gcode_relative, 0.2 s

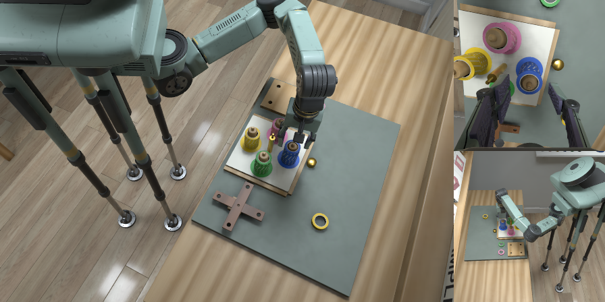R 590 -203 1006, -1 0 -100, 97 -25 0, 58. Base. Camera 419 -686 1819, -2 48 -88, 100 3 0

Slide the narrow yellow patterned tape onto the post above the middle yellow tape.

G91 G1 X3.1 Y-7.9 Z21.5
